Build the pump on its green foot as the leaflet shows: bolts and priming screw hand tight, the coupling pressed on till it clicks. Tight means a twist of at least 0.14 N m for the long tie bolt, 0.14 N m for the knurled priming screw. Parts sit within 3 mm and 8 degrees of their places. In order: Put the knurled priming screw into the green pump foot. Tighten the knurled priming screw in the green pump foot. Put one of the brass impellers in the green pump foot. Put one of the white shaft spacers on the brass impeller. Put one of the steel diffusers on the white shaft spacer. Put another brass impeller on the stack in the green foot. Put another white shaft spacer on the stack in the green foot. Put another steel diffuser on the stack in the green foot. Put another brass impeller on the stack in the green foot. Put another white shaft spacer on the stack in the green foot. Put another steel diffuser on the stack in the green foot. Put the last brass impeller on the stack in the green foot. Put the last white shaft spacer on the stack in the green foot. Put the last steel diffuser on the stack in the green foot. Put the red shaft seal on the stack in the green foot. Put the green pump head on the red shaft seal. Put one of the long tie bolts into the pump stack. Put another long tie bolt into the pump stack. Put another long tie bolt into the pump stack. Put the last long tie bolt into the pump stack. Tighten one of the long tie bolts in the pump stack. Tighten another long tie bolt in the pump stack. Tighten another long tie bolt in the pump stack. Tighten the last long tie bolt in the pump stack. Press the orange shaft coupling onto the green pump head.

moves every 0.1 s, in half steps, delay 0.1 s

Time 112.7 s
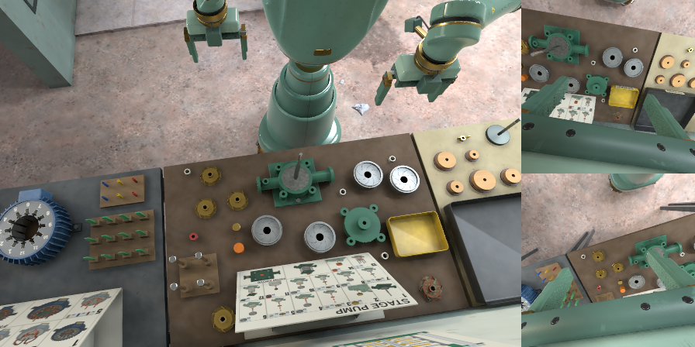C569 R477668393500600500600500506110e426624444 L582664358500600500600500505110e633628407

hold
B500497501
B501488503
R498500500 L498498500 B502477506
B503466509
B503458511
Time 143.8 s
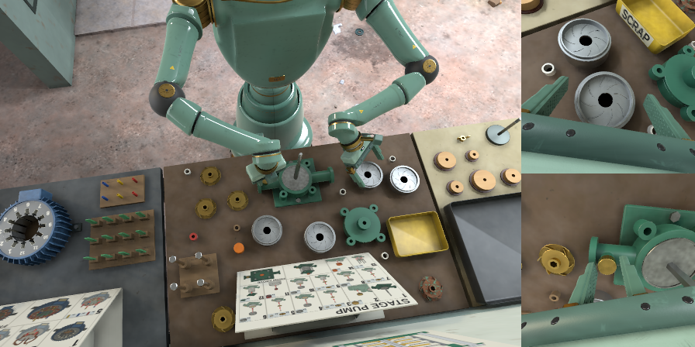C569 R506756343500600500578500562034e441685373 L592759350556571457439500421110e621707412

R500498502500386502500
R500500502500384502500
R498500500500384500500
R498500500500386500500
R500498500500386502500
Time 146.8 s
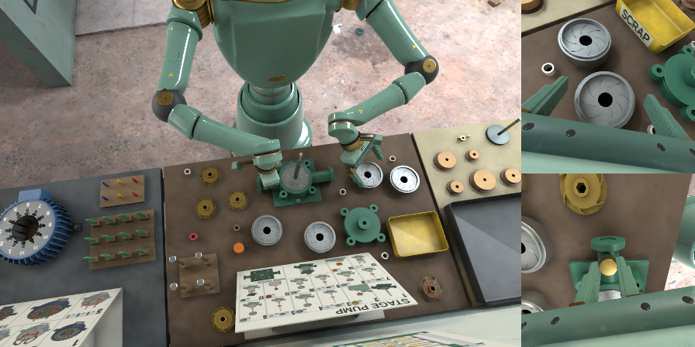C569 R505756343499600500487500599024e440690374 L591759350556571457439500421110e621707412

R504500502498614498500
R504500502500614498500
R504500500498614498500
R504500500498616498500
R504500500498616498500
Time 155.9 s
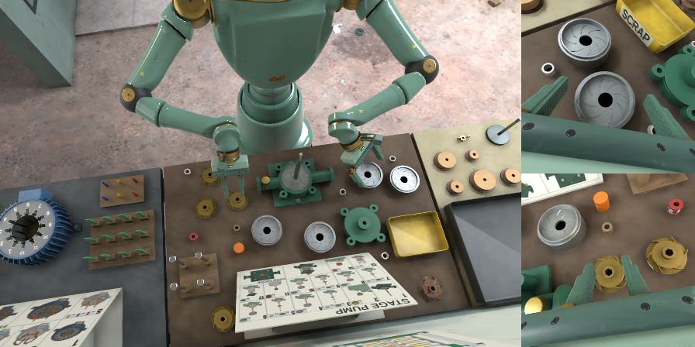C569 R480758330509572431401500487039e407711394 L591759350556571457439500421110e621707412

R498502500496500500500
R500500500
R500500500500500500500
R500498500
hold
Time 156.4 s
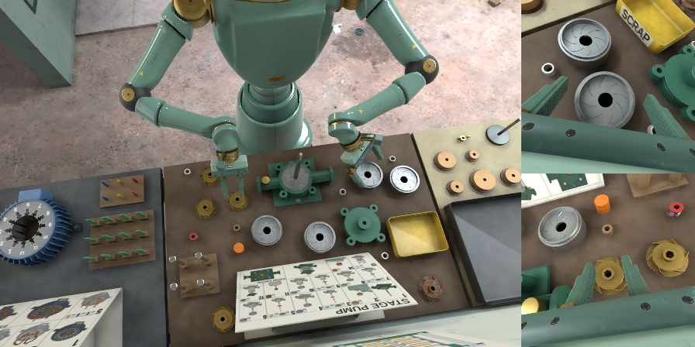C569 R480758330510571430401500486039e407711395 L591759350556571457439500421110e621707412

R504504500500502500500
R510516497500506500500
R510528497500508500500
R508534500500508500500
R502532502500506500500
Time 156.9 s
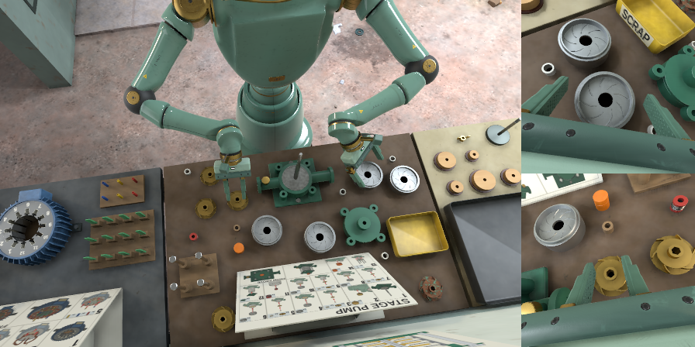C569 R482764329506571430400500491039e410714394 L591759350556571457439500421110e621707412

R502526502498504500500
R500520500
R500514502500502500500
hold
R500500500
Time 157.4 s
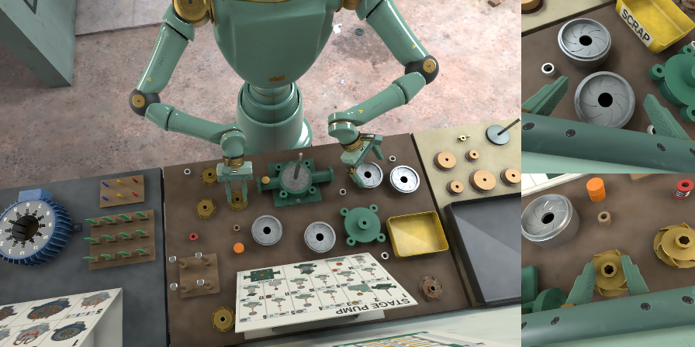C569 R482768329504571429400500494039e412717394 L591759350556571457439500421110e621707412

hold
R500500500500500500461
hold
hold
hold
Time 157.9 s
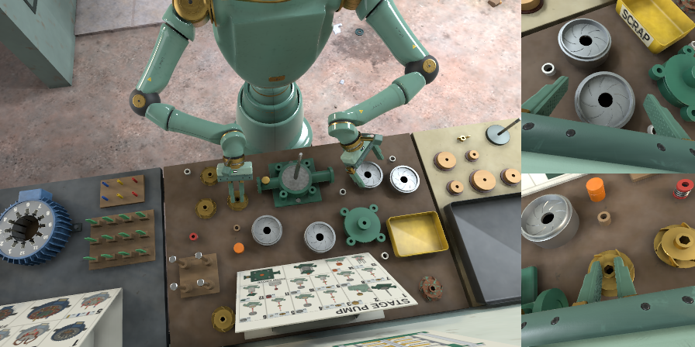C569 R482768329504571429400500494019e412717394 L591759350556571457439500421110e621707412

R500488502
R500470502
R504440502
R515414509
R529400518
R546400527500498500500
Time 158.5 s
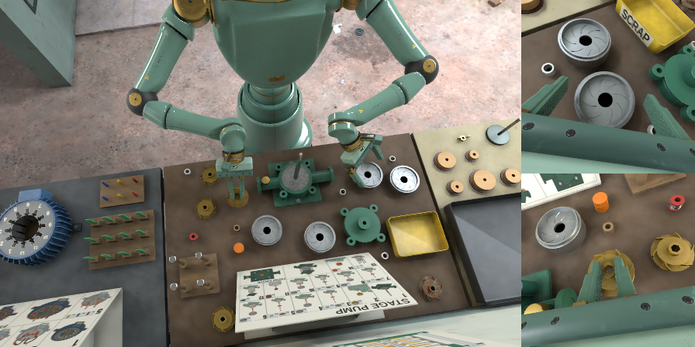C569 R484755330504571430400500494019e412712391 L591759350556571457439500421110e621707412

R556404533500496500500e536470464
R558406534e546468459
R560408536500498500500e554466459
R562408536500496500500e560460458
R562406536
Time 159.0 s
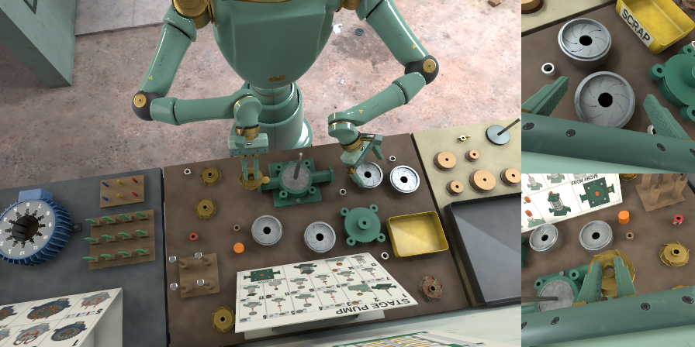C569 R498731339507571430400500491019e424704381 L591759350556571457439500421110e621707412

R560408536500496500500
R560410536
R556414535500496498500
R546428529
R531452520500498500500
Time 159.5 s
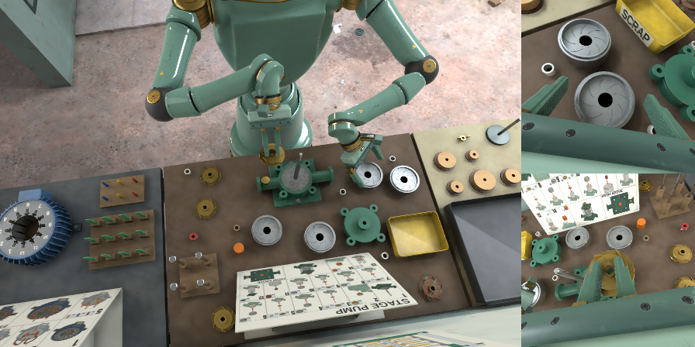C569 R513708348509571430401500487019e439686374 L592759350556571457439500421110e621707412

R517474511
R506488504
hold
hold
hold
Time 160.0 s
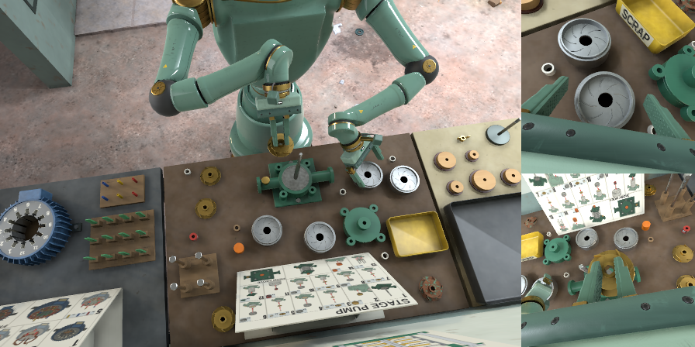C569 R516703350509571430401500487019e442682373 L591759350556571457439500421110e621707412

R512502499
R526504494
R543506487
R551508485
R547508487
R537506490498500498500
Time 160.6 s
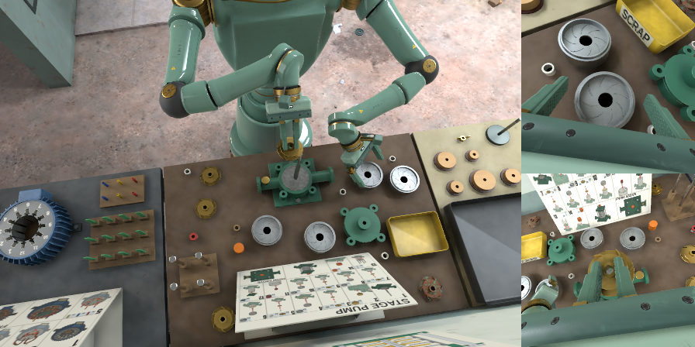C569 R525705347509571430401500487019e451684372 L592759350556571457439500421110e621707412

R526502494
R516502497
R508504500e510512501
R502508500
R500514502
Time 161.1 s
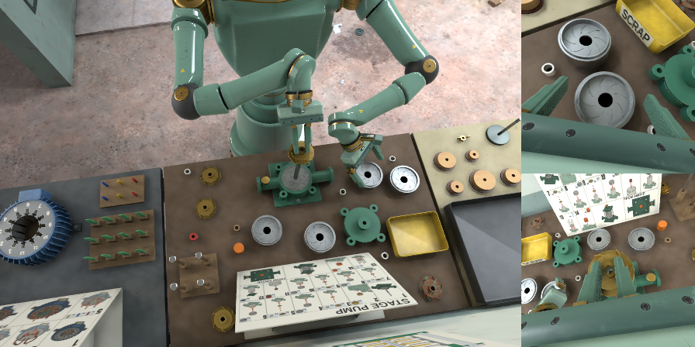C569 R530707346509571430401500487019e455687373 L591759350556571457439500421110e621707412

R498518502
hold
R500502502
hold
hold
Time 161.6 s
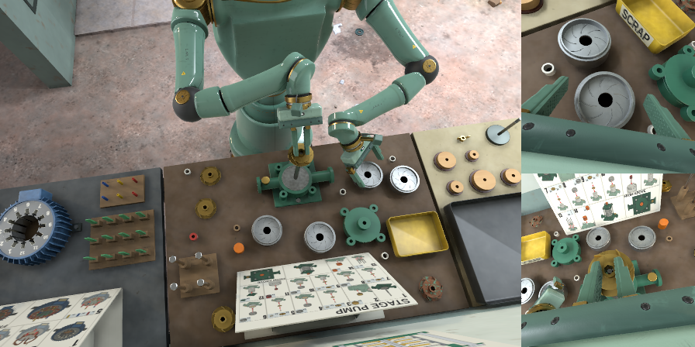C569 R530710346509571430401500487019e455689373 L591759350556571457439500421110e621707412

hold
hold
hold
R498498502
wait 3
R500510502
R500526502
R500546502
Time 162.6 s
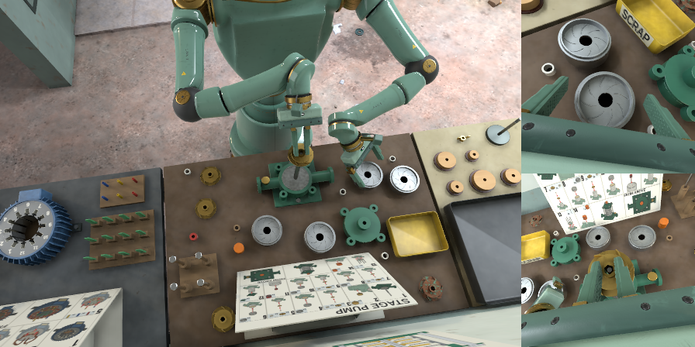C569 R530712346509571430401500487019e455690373 L591759350556571457439500421110e621707412

R500558500
R498558502
R498550502
R500540502
R500532502
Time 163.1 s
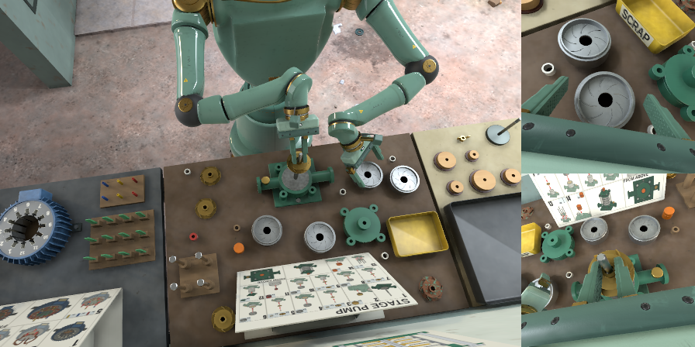C569 R530726346509571430401500487019e453700375 L591759350556571457439500421110e621707412

R500522502e500520506
R500514502
hold
hold
hold
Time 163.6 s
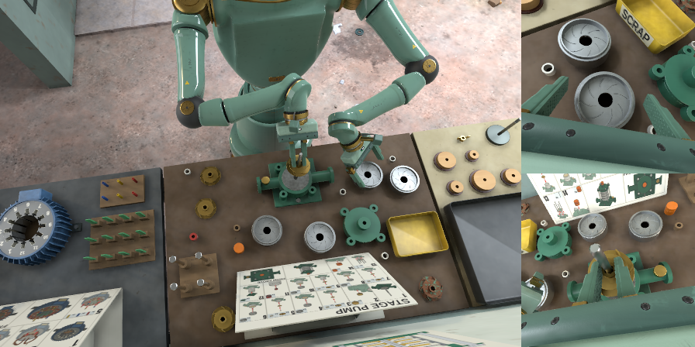C569 R530730345509570430401500487019e453702375 L591759350556571457439500421110e621707412

R500514504
R500532504
R500552504
R498566504
R498568504
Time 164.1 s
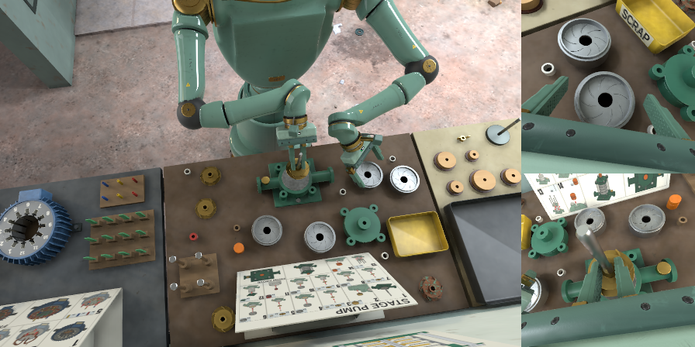C569 R530739345509570430401500488019e453708377 L591759350556571457439500421110e621707412

R498562504
R498552504
R498544504
R498536504
R498528504
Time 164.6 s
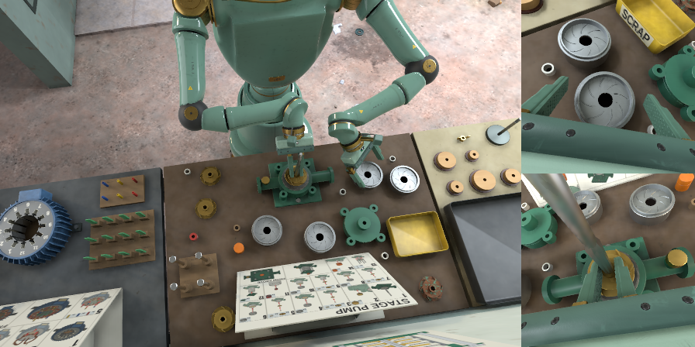C569 R530753345509570429401501487019e452713379 L592759350556571457439500421110e621707412

R498518504
R498512504502500502515
hold
hold
hold
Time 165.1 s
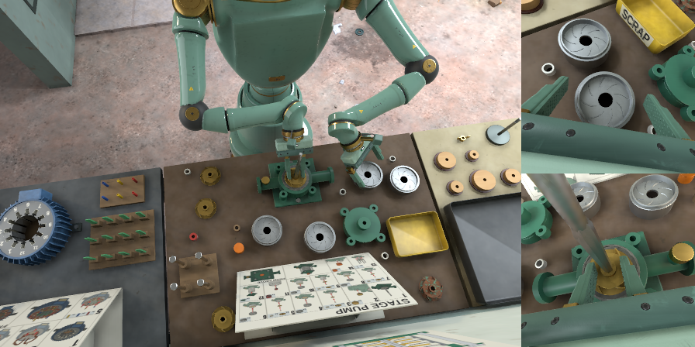C569 R530756346509571430401500487034e452714380 L591759350556571457439500421110e621707412

R500498502
R499488514
R496478528
R482466539
R464462538500498500500
R437474512500496500500
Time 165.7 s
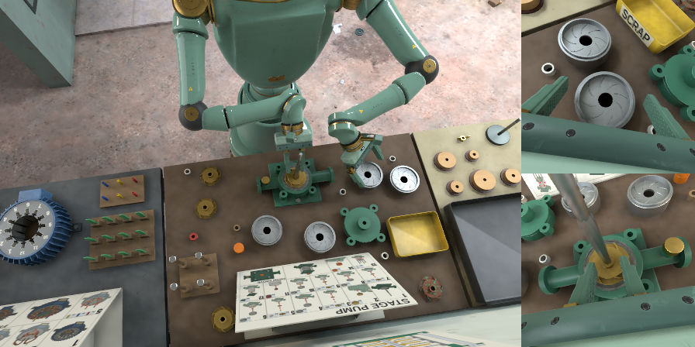C569 R528751352509571430401500487034e449714380 L592759350556571457439500421110e621707412

R413488479500494500500
R399496462500492500500
R395498460500490500500
R394500467500490502500
R390504475500492502500
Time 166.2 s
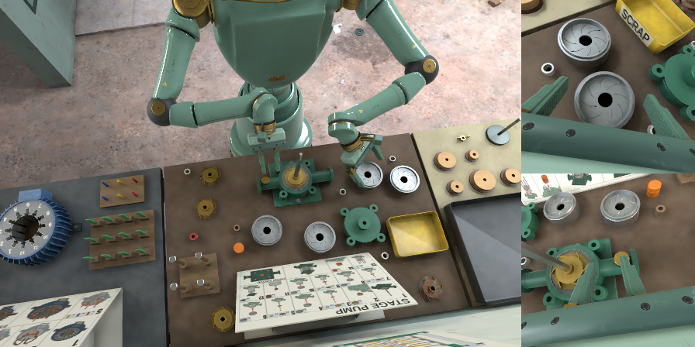C569 R504748346515571431402500480034e420708385 L591759350556571457439500421110e621707412

R389508487500492500500
R390512501500492500500
R391514513500490500500
R393518523500490500500
R394520529500492500500
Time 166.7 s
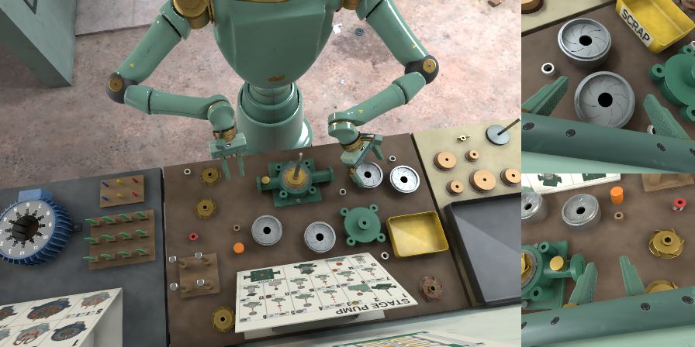C569 R476751345520571432404500472034e393700404 L591759350556571457439500421110e621707412

R394522531500492500500
R394522531500490500500
R396520531500490500500
R402518528500492500500
R412518528502494500500
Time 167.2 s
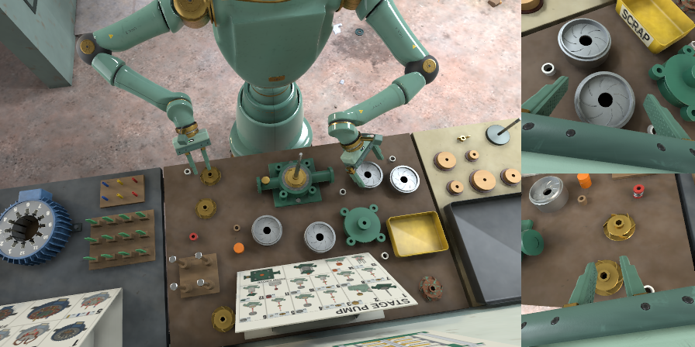C569 R448757352525570434407500464034e378688429 L591759350556571457439500421110e621707412

R433514520502494500500
R459508513
R482504505
R494500502
hold
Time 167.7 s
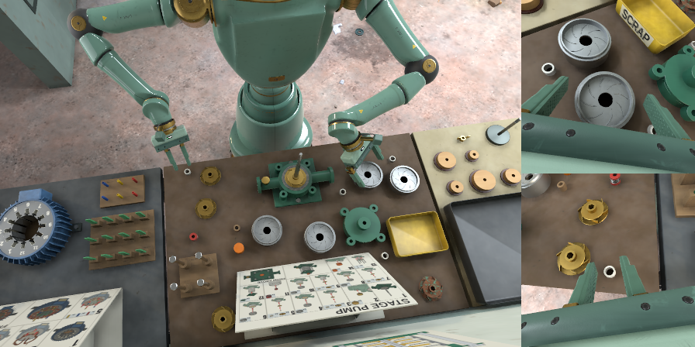C569 R435760356528571435408501461034e376683437 L591759350556571457439500421110e621707412

hold
R508512496
R514526493
R512534493
R506536498
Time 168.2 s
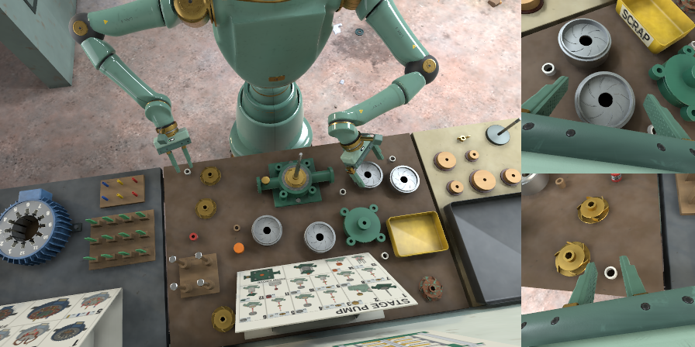C569 R437764355528571435408501461034e376686433 L591759350556571457439500421110e621707412

R502532500
R502524502
R500516502
R500510502
R500504500
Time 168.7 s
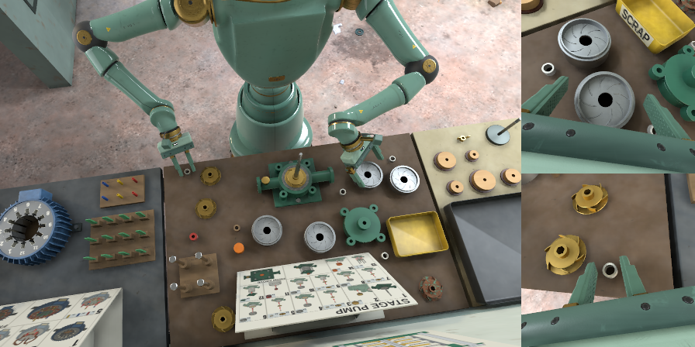C569 R437770355528571435408501462034e377689430 L591759350556571457439500421110e621707412

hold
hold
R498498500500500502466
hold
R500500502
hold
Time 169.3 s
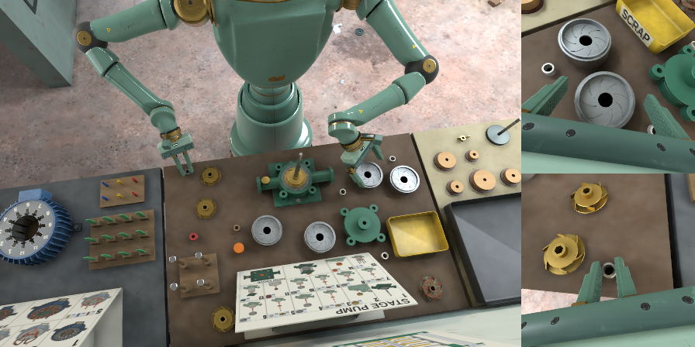C569 R437770354527571435408500462020e377689430 L591759350556571457439500421110e621707412

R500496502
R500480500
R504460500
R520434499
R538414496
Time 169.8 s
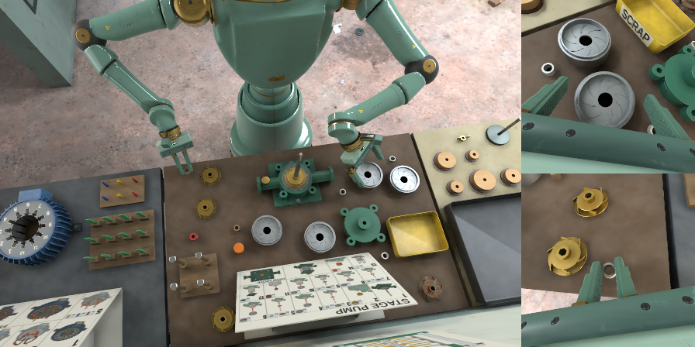C569 R438765355527571435408500462020e377687432 L591759350556571457439500421110e621707412

R562414492
R582426491
R594434490498500498500
R595436488e531518422
R595436488
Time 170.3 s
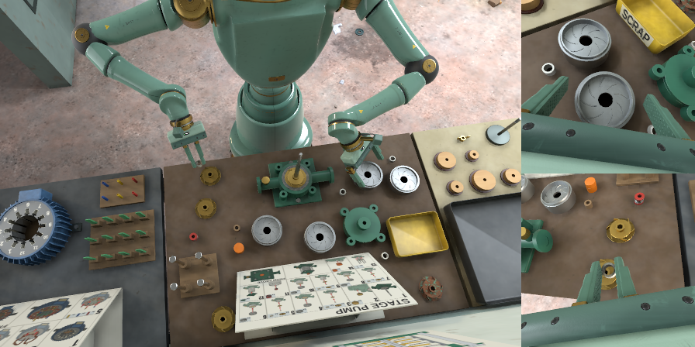C569 R457745353527571435408500461020e380689421 L591759350556571457439500421110e621707412

R595434488
R596436490
R594436490
R595436488
R595436488
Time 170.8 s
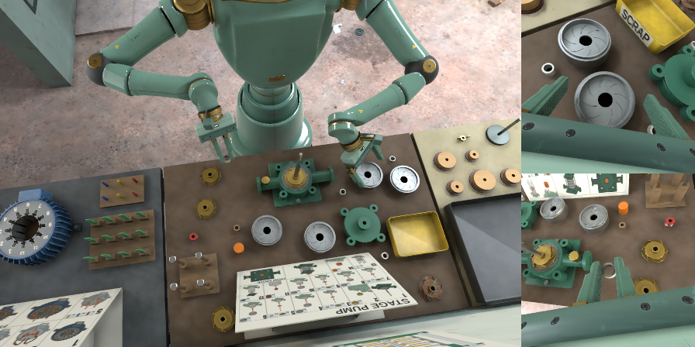C569 R482728350527571435408500461020e397690396 L591759350556571457439500421110e621707412

R596436490
R596436492
R598438496
R600444502
R597458512498498498500
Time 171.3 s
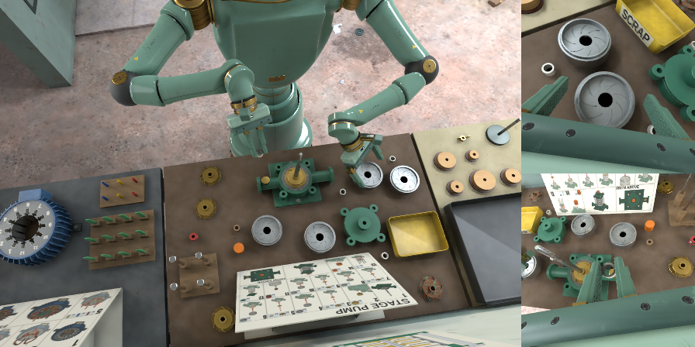C569 R507712348527571435408500461020e422680378 L591759350556571457439500421110e621707412

R589472520
R565484522
R541490517
R519496509
hold
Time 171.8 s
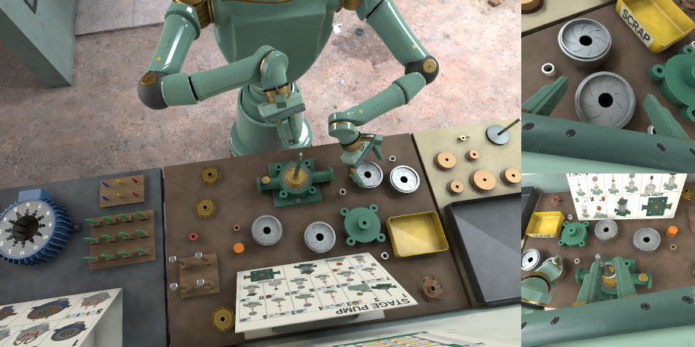C569 R525707352528570435408500461020e438675374 L592759350556571457439500421110e621707412

R500500502
hold
R502500500
R507502492
R517504483
R523504477
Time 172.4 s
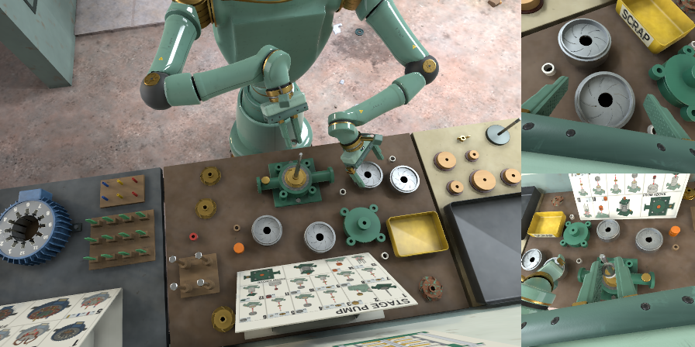C569 R526707351528570435408500460020e439676373 L591759350556571457439500421110e621707412

R524504474500500500500
R517504481
R511502489
R504504496
R502508500
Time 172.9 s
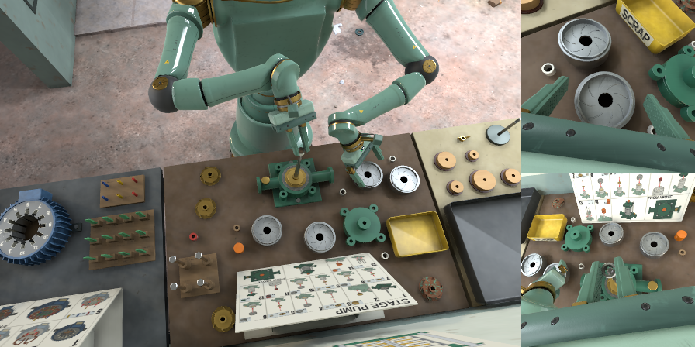C569 R531708346528571435408500460020e443678373 L591759350556571457439500421110e621707412

R500516502
R500520502
hold
R498504500
hold
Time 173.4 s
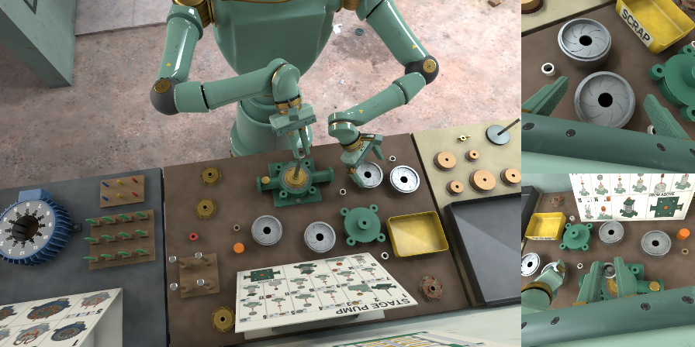C569 R531712346528571435408500461020e443680373 L591759350556571457439500421110e621707412

R500500502
R500502502
R500514502
R500530500
R500548500
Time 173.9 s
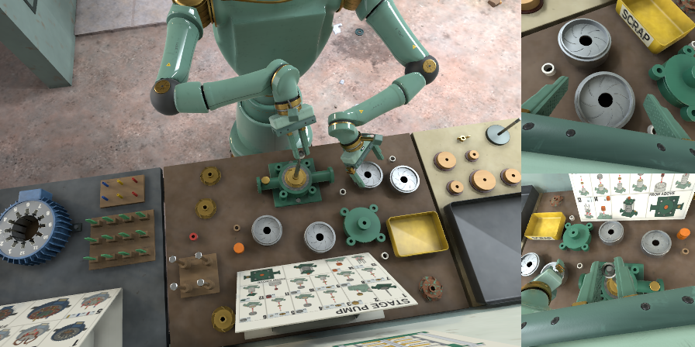C569 R531714346528571435408500461020e443682373 L591759350556571457439500421110e621707412

R500558502
R498556502
R498548502
R500540502
R500538502
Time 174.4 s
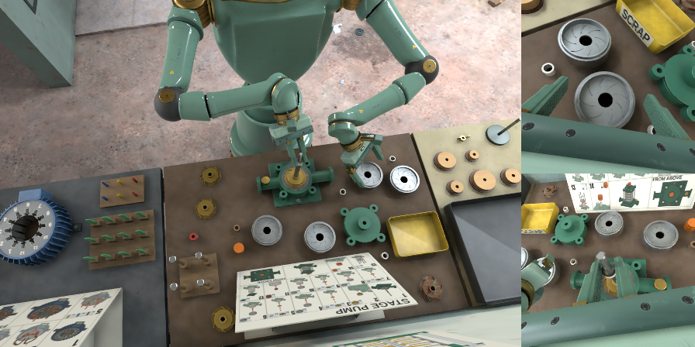C569 R531727346528571435408500461020e443689373 L591759350556571457439500421110e621707412

R500548502
R500560502 L500502500
R500564502 L500512498
R500562502 L500522498
R500554502 L498528498
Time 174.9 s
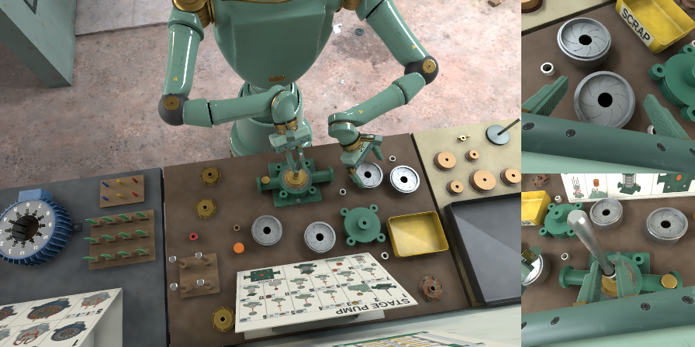C569 R531742345528571435408500461020e443700375 L592761349557571457439500420110e620708412

R500546502500500500500 L498532500
R500536504 L500528502
R500528504 L500520502
R500518502 L500514502
R500512502 L500508502
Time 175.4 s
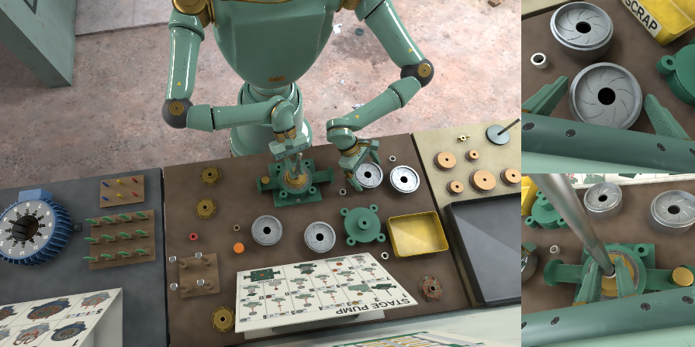C569 R531752345528571435408500461020e443705377 L591768349556571457439500420110e619711412

hold
hold
hold
R500502502502500500515 L500500500500500500460
L500498500500500500460
L500498500500500500460
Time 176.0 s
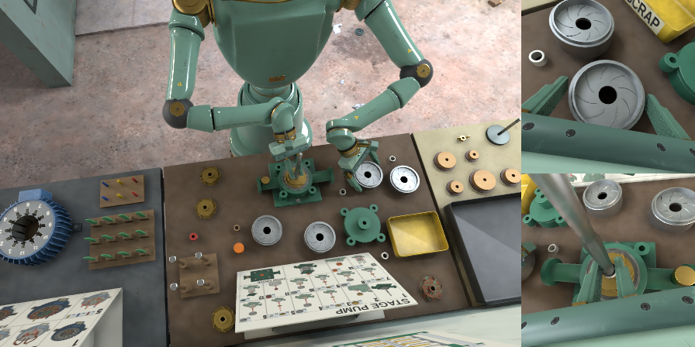C569 R531753346528571435408500461035e443705377 L591768349556571457439500421097e619711412

L500498500498500500490
R497492508 L500488500498500500490
R491484521 L500470500500500500490
R478472531 L492440502500504500500
R462462538498502500500 L478412507500510500500
